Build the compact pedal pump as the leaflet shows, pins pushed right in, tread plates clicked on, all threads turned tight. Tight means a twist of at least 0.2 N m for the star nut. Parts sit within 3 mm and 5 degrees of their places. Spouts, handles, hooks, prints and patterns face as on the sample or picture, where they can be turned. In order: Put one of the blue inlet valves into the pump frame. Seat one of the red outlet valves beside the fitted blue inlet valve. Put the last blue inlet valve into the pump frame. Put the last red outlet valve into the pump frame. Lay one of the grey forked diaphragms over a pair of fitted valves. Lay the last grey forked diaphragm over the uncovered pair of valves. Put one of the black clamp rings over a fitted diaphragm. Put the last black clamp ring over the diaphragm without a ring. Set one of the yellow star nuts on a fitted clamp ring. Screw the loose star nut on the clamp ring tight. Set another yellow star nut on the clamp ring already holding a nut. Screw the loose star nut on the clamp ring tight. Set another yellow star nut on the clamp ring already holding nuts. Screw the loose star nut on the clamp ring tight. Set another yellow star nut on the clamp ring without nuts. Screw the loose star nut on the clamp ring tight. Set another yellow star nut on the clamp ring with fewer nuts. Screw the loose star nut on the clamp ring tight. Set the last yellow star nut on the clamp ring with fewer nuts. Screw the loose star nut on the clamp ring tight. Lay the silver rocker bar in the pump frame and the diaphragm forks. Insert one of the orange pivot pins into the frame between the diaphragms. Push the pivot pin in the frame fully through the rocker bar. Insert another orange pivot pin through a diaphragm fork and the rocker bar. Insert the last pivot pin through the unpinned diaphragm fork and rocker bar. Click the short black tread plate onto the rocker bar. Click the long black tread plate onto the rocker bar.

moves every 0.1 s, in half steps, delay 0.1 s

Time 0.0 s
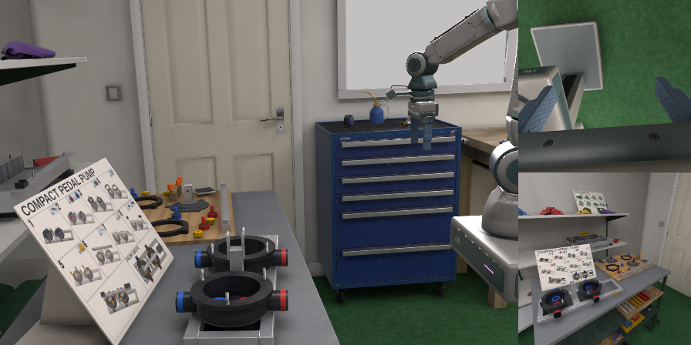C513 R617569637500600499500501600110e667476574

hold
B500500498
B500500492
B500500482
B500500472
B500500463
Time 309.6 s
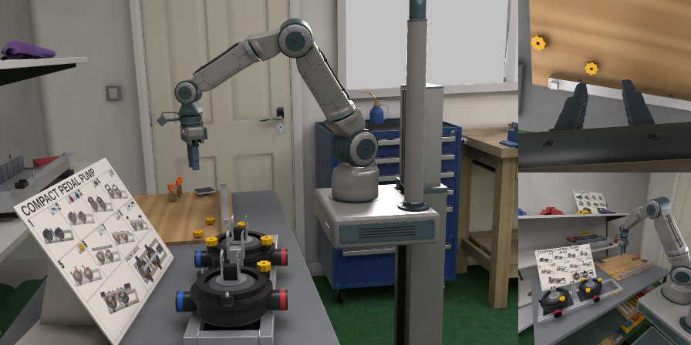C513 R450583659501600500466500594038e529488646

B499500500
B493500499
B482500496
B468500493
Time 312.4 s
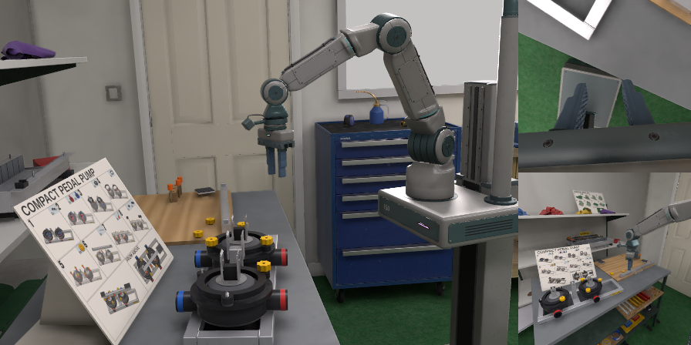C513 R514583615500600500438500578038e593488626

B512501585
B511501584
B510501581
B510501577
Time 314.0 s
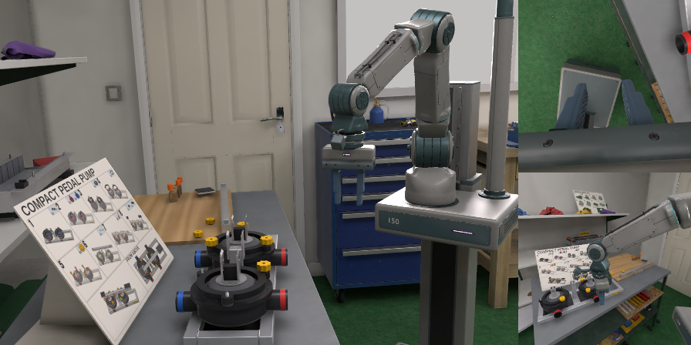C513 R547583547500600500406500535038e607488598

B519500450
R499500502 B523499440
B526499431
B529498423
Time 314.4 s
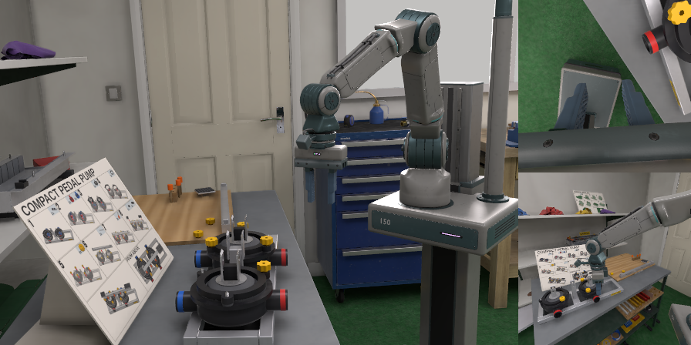C513 R528583554500600500412500547038e594488596

R497500500 B532498416
B534497411
B535497410
B535496409
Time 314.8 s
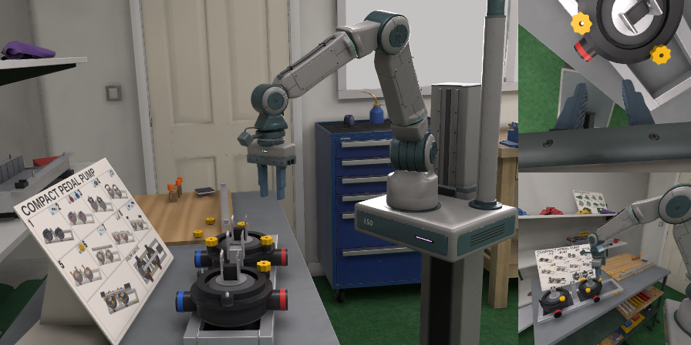C513 R499583570500600500425500566038e572488597

R500500503 B535496411
B534496414
B532497421
B529497427
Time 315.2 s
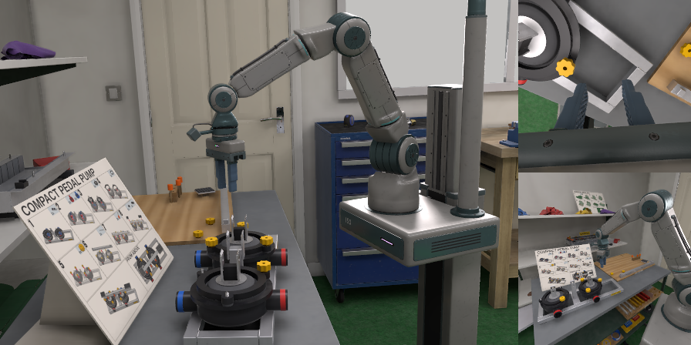C513 R473583596500600500443500582038e551488604

R501500498 B527497435
R501500498 B524497443
B520498454
B515498465
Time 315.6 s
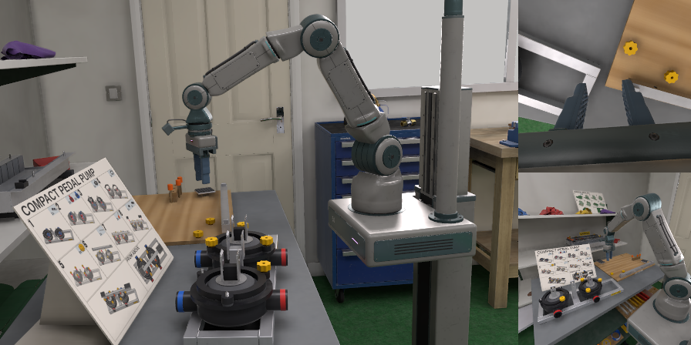C513 R458583619500600500459500591038e536488612

R502498497 B511498476
B506499487
hold
hold
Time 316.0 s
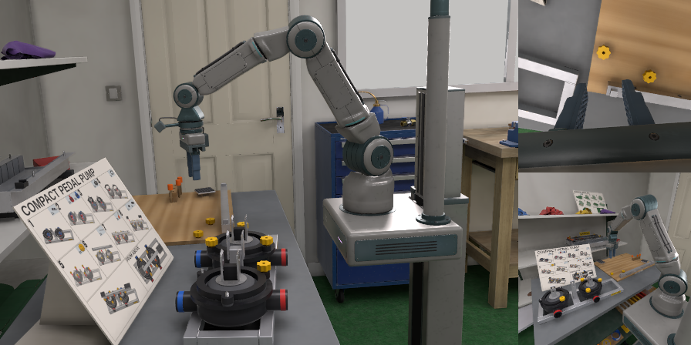C513 R453583626500600500465500594038e533488614

hold
R500500500
hold
hold
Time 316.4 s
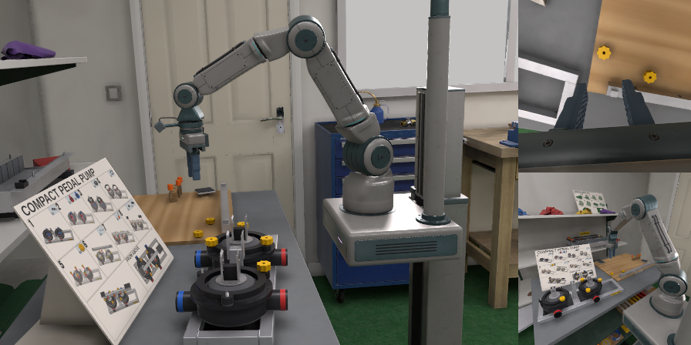C513 R454583626500600500465500593038e533488614

hold
hold
R500492500500492500500 B500500500
R500486500500482500500
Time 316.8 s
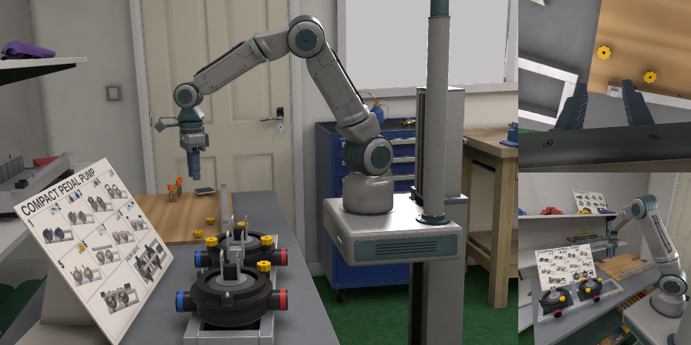C513 R454582626500600500463500593038e533488614

R500492500500470500500
R500506500500460500500
R499522502500452500500
R499532502500448500500
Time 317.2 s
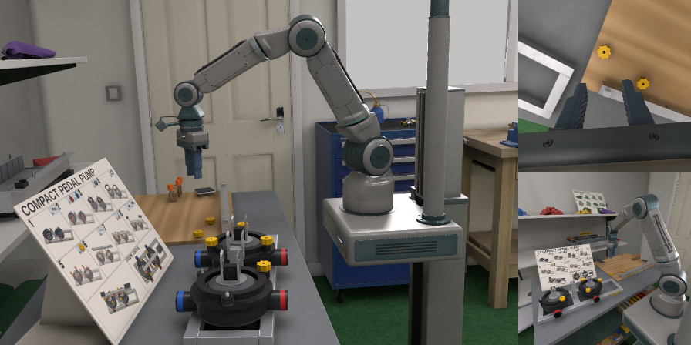C513 R454583626500600500440500580038e533487616

R500538500500444500500
R498538499500444500500
R498536499500444500500
R499536502500446500500
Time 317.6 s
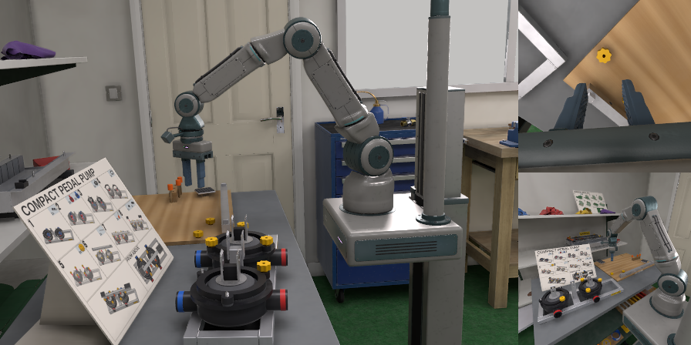C513 R453591626500600500413500550038e530489618

R499536502500446500500
R500534500500444500500
R498534499500444500500
R500536500500444500500
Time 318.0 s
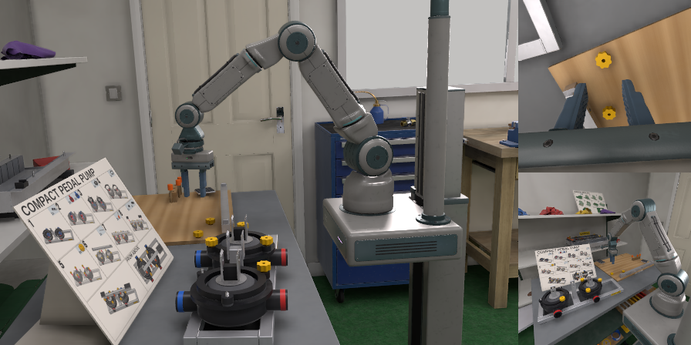C513 R453598626500600500401500513038e526491620

R499540502500444500500
R500540500500446500500e481512505
R500538500500450500500
R500534500500456500500
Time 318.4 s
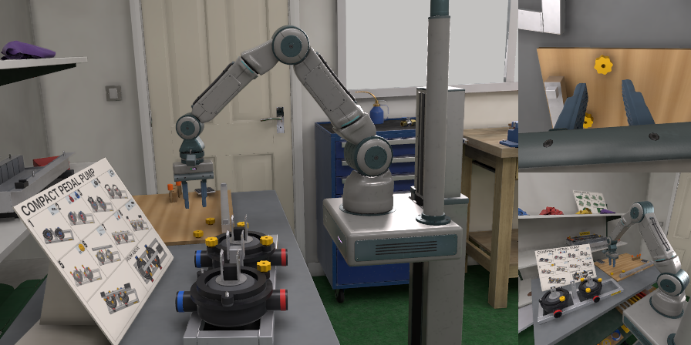C513 R453606626500600500403500475038e522493622

R500528500500466500500
R499520502500478500500
R500510500500490500500
R500504500
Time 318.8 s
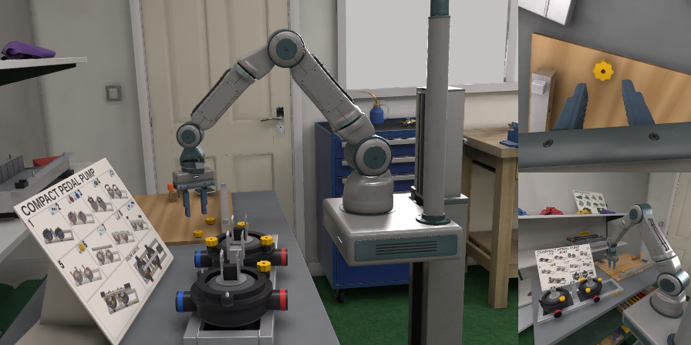C513 R453611626501600500409501458038e520495624

hold
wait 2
R502512501
R503528500
R503546500500498500500
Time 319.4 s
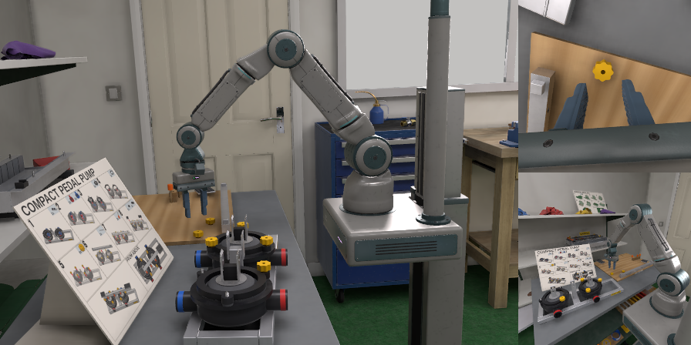C513 R453612626500600500409500458038e519496624

R503554500
R503552500
R500542500
R500528500
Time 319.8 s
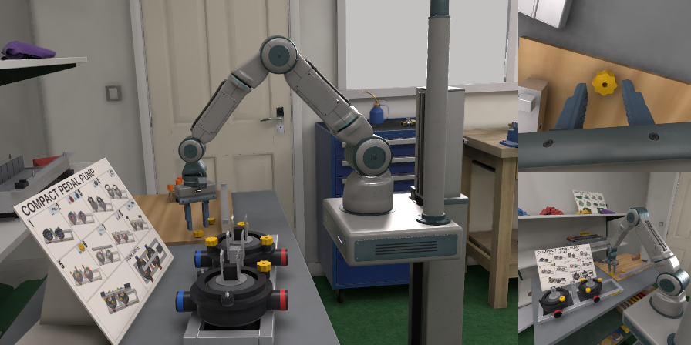C513 R454623626501600500410501457038e513500623

R500518500
hold
hold
hold
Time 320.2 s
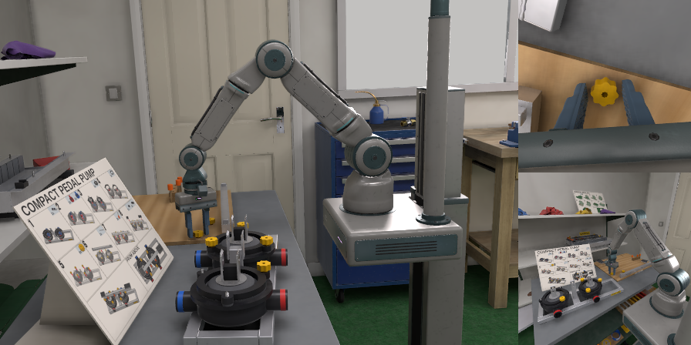C513 R454626626500600500410500457038e512501623

R502500501499500502462
hold
hold
hold
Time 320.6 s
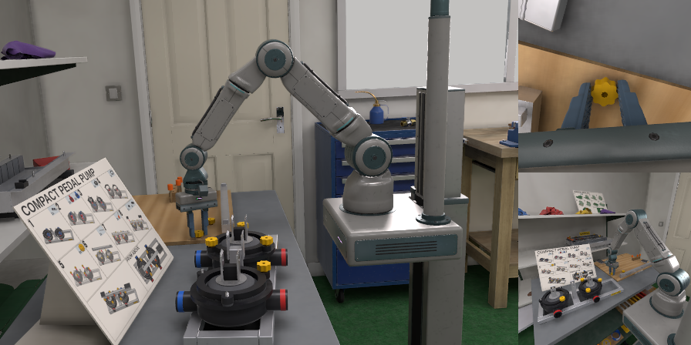C513 R454626626500600500410500457028e512501624

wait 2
R500484500
R500466497
R501452488500494500500
R503450472500488500500
R507450445501478498500e532478474
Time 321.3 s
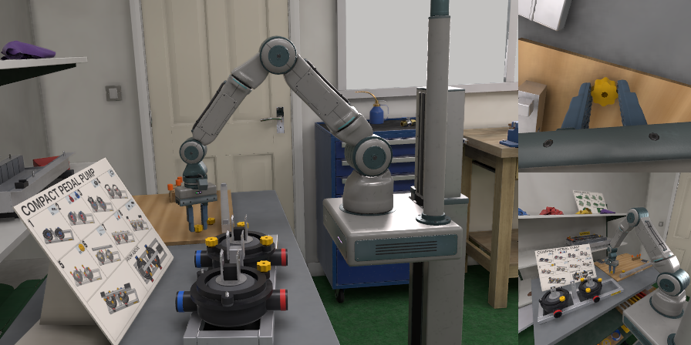C513 R454619624500600500411499455028e517497623

R511450420501470498500
R512454401500464500500
R513458397500462500500
R513464394500458500500
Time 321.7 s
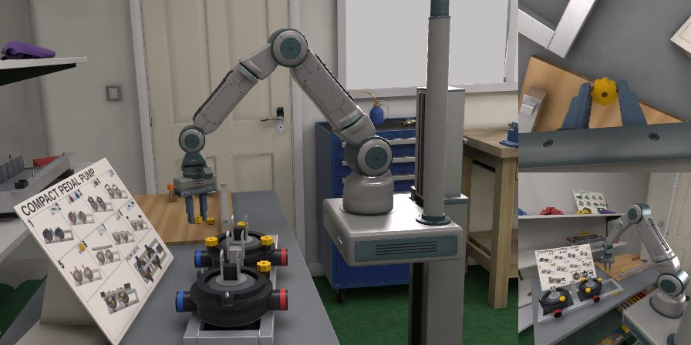C513 R456609608500600500423500437028e523493617

R514468390500456500500
R514472390500456500500
R515474391500454500500
R514476390500454500500
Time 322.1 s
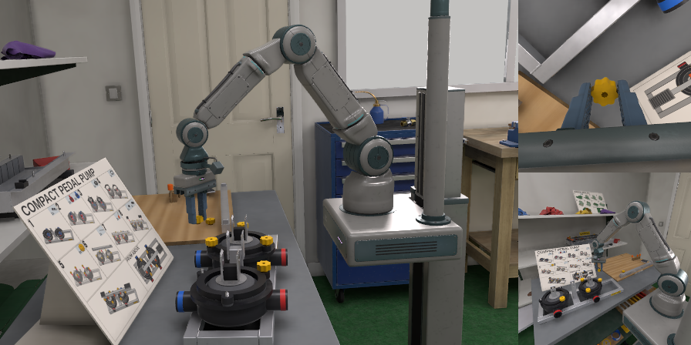C513 R459603586500600500446500416028e526493611

R514476390500452500500e501508463
R514478390498452499500e499512459
R515480388498452499500
R514484390500454500500
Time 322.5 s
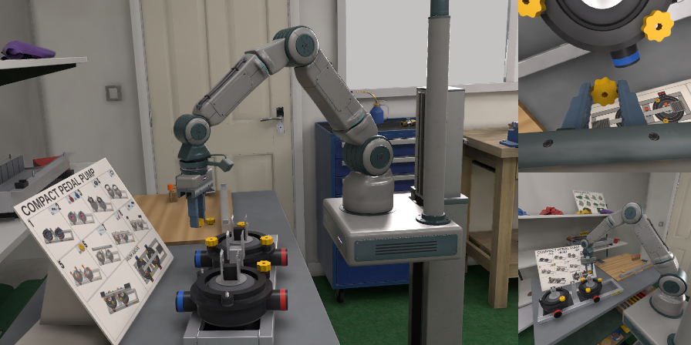C513 R462598563500600500478500403028e525496603

R514484390499456502500
R515486388499456502500
R515488388500456500500
R513492387500458500500
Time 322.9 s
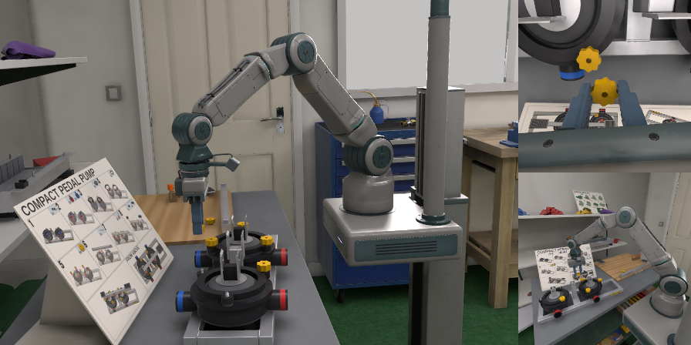C513 R465595540500600500510500401028e522502594

R514496390498462499500
R514504400498468499500
R511510413499472502500
R507518438499480502500
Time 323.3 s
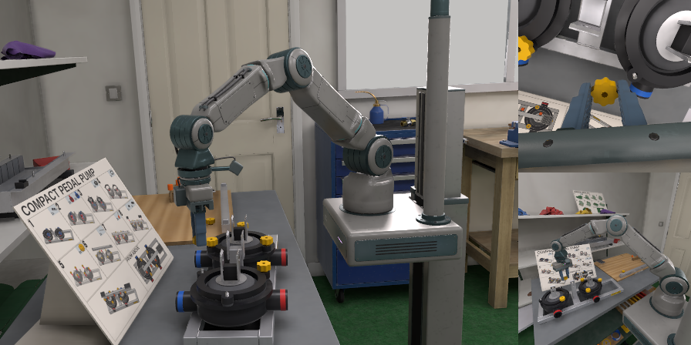C513 R467595518501600500535500406028e519512582

R505520464499488502500
R501514486
R500504497500498500500
hold
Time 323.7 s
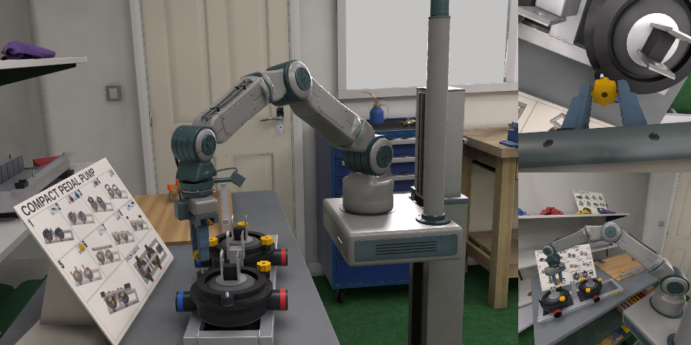C513 R468598511500600500543500410028e518516579

hold
R499510504
R500520507
R500524507
